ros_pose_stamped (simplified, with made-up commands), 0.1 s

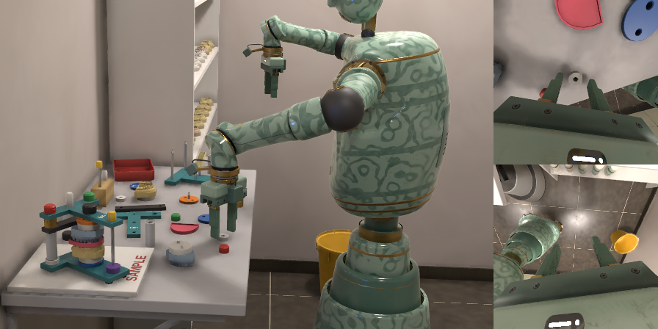R 413 -354 1047, 0 1 -100, 48 -88 -1, 60. L 341 495 875, 0 0 -100, -44 -90 0, 47. Base. Camera -66 2020 1486, 22 -94 -28, -97 -24 3
right_pose: {position: {x: 0.4131, y: -0.3543, z: 1.0471}, orientation: {x: -0.968, y: -0.249, z: -0.002, w: 0.007}}
right_gripper: {position: 0.0598}
left_pose: {position: {x: 0.3410, y: 0.4950, z: 0.8752}, orientation: {x: 0.975, y: -0.224, z: -0.001, w: 0.001}}
left_gripper: {position: 0.0468}
base: {forward: 0.0000, left: 0.0000, turn_left: 0.000}

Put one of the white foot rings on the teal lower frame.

right_pose: {position: {x: 0.4129, y: -0.3544, z: 1.0472}, orientation: {x: -0.968, y: -0.249, z: -0.002, w: 0.007}}
left_pose: {position: {x: 0.3405, y: 0.4945, z: 0.8678}, orientation: {x: 0.975, y: -0.224, z: -0.001, w: 0.001}}
base: {forward: 0.0000, left: 0.0001, turn_left: 0.000}
